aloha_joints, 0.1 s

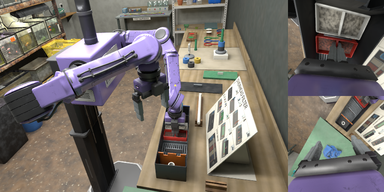R joints 155 71 46 119 74 121 -139, 400 -311 379, 0 0 -100, 64 76 0, 94. L joints 100 -7 49 82 -54 -59 6, 438 -62 48, 0 0 -100, 100 4 0, 5. Torso joints 835. Base. Camera 552 -857 791, -26 81 -53, 96 25 -10
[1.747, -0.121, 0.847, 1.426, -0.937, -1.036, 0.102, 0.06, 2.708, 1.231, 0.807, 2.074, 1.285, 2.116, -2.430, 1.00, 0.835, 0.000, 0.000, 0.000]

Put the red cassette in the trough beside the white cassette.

[1.741, -0.126, 0.842, 1.420, -0.940, -1.030, 0.100, 0.00, 2.708, 1.231, 0.807, 2.074, 1.285, 2.116, -2.430, 1.00, 0.835, 0.000, 0.000, 0.000]
